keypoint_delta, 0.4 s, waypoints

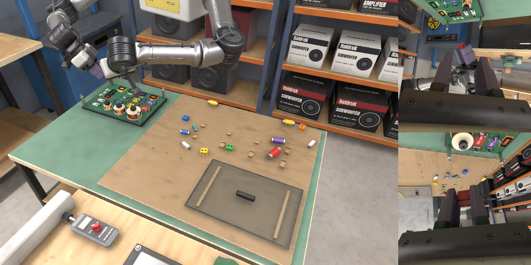R -373 517 942, 59 81 1, -2 -1 100, 19. L -281 458 819, -39 71 59, -83 0 -55, 35. Base. Camera 744, 0 66 75, 100 0 0

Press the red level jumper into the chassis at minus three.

R489511482557408444571408404 L538552477435388510413388523 B500500500
